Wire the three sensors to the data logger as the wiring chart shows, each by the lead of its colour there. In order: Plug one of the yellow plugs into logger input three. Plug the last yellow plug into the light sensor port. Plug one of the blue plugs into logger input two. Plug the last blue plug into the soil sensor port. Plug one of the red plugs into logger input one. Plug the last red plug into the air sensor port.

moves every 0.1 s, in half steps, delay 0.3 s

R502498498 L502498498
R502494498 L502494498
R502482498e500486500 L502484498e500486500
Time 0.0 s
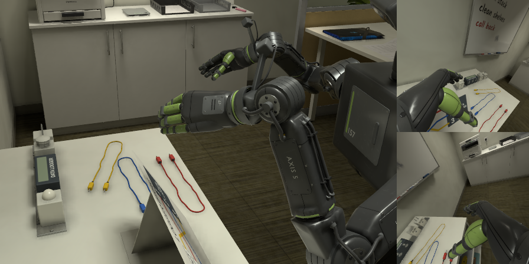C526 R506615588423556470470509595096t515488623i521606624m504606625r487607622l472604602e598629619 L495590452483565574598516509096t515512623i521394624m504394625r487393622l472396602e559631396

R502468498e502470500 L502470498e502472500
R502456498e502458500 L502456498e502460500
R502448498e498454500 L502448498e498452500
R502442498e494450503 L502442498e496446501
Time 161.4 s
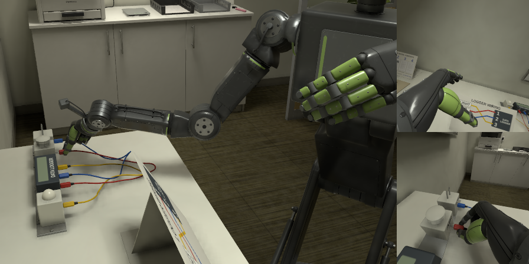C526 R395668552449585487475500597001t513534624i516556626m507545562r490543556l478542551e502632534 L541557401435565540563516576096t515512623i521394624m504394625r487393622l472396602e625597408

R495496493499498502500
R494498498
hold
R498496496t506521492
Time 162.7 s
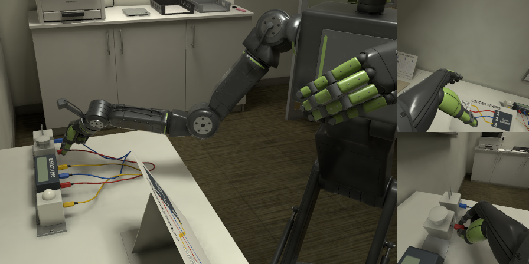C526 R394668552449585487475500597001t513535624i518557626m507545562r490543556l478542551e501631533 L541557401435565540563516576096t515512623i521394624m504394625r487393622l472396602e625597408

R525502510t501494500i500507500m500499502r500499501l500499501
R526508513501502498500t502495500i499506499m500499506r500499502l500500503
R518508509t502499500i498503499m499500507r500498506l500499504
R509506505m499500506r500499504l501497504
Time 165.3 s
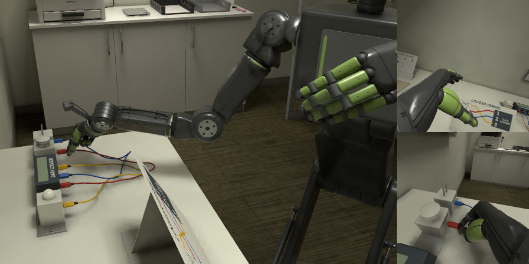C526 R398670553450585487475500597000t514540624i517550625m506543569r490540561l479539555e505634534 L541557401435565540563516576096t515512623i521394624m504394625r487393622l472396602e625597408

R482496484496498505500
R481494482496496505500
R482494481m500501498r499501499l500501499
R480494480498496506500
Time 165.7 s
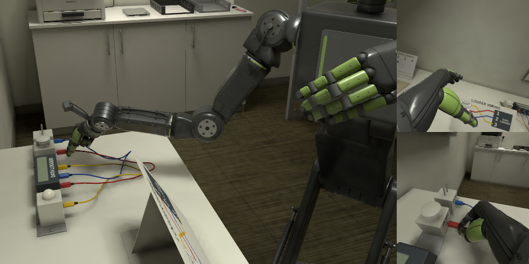C526 R397671552449585486475501597000t514540623i517550625m506543566r490541558l479541553e504633534 L541557401435565540563516576096t515512623i521394624m504394625r487393622l472396602e625597408

R479494478
R478494483m500501499r500502499
R478492486
R480490487499498504500
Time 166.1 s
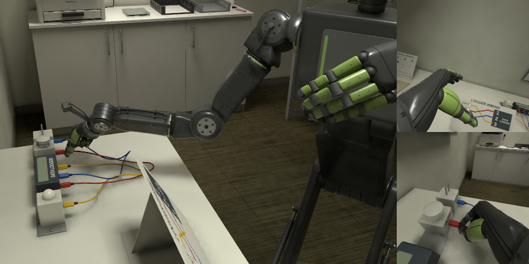C526 R396672552449584485474502597000t513544622i517552626m506544563r490541557l478542551e503633534 L542557401435565540563516576096t515512623i521394624m504394625r487393622l472396602e625597408

R483488486500498503500
R484488488
R486488489500498503500t504514494
hold
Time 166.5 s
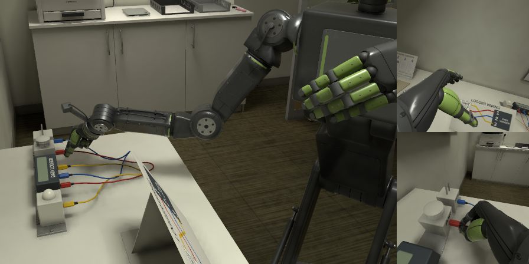C526 R396672552449584485475502597000t513545622i517552626m506545563r490543556l478542551e503633534 L542557401435565540563516576096t515512623i521394624m504394625r487393622l472396602e625597408

hold
hold
R494492495499498502500t504512495i504479491
R501496498500500500500t503502499i502491496m500499504r500499502l501499502
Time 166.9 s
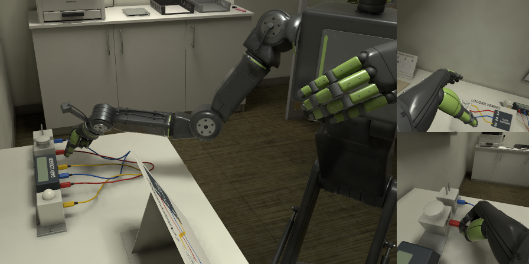C526 R396672552449585486475501597000t513545622i517552626m506545563r490543556l478542551e503633534 L542557401435565540563516576096t515512623i521394624m504394625r487393622l472396602e625597408

R503496500t502487502i499509500m500500507r500498507l500499503
Rt502481502i499518500m500499510r500498506l500498505
R503490500i498519500m500499508l500499503
R506484502i499515500m500499504r500500502
R510476503i499504500r500500502l501500502
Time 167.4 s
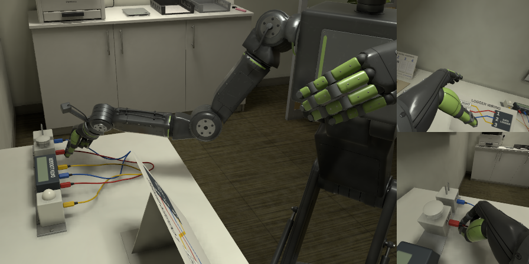C526 R396672551450585486475501597000t514538623i516555625m506544568r490541560l478541554e504633533 L541557400435565540562516576096t515512623i521394624m504394625r487393622l472396602e626597408

R510464503i500499500r500500502
R510460503r500500502
R510458503i500498500r500500502l500500502
R509450502
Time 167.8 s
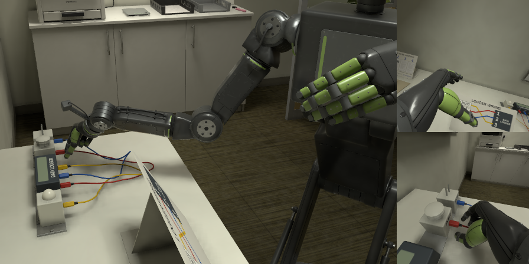C526 R397668552449585486475501597018t515525624i515572625m506543574r490541564l479540557e505634533 L541557401435565540563516576096t515512623i521394624m504394625r487393622l472396602e626597408

R509438502e493496502
R504424501
R502416501r500499500
R498412499
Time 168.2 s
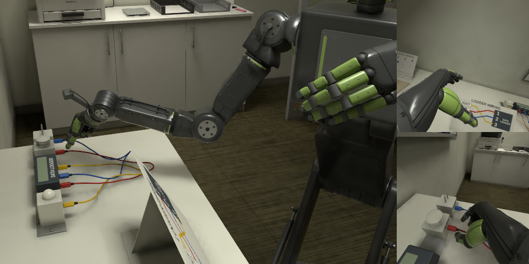C526 R399659552449585486475501597017t515524624i515570625m506543574r490541566l479539559e504633533 L541557401435565540563516576096t515512623i521394624m504394625r487393622l472396602e626597408

R497414500
R497424500
R500432500
R500444500
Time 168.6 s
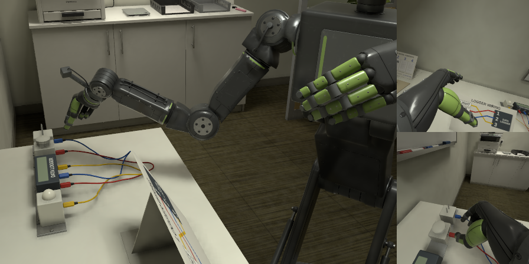C526 R398641552449585486475501597017t515524624i515570625m506543574r490540566l479539559e499629531 L541557401435565540563516576096t515512623i521394624m504394625r487393622l472396602e626597408

R502456501
R502474501
hold
hold
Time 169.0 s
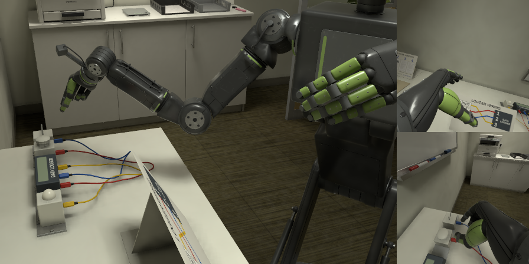C526 R398628552449585486475501597017t515524624i515570625m506543574r490540566l479539559e494625530 L541557401435565540563516576096t515512623i521394624m504394625r487393622l472396602e626597408

hold
hold
hold
hold
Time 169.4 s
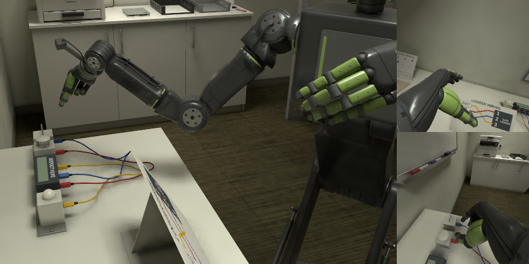C526 R397626552449585486475501597017t515524624i515570625m506543574r490540566l479539559e494624530 L541557401435565540563516576096t515512623i521394624m504394625r487393622l472396602e626597408

hold
hold
hold
hold
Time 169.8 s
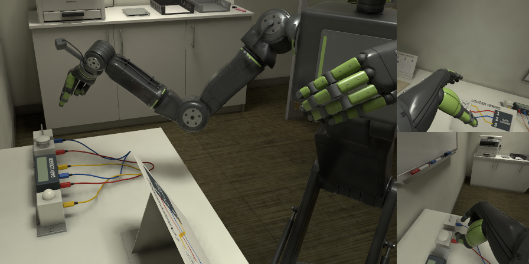C526 R397626552449585486475501597017t515524624i515570625m506543574r490540566l479539559e494624530 L541557401435565540563516576096t515512623i521394624m504394625r487393622l472396602e626597408

hold
hold
hold
hold
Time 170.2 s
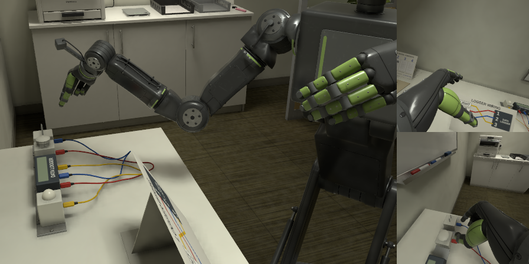C526 R397626552449585486475501597017t515524624i515570625m506543574r490540566l479539559e494624530 L541557401435565540563516576096t515512623i521394624m504394625r487393622l472396602e626597408

done
